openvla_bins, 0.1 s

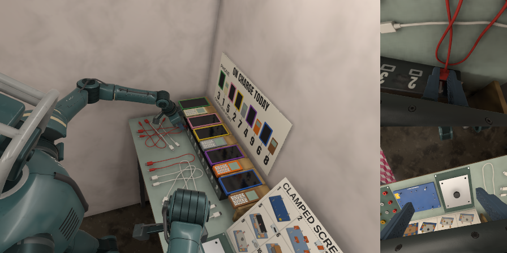R -20 294 567, -8 74 67, -33 -66 68, 110. L -44 -3 1239, 36 55 75, -33 -67 66, 15. Base. Camera 866, 9 -74 -67

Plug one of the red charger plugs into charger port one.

128 128 128 128 128 128 255 126 129 127 127 127 129 62 128 128 128
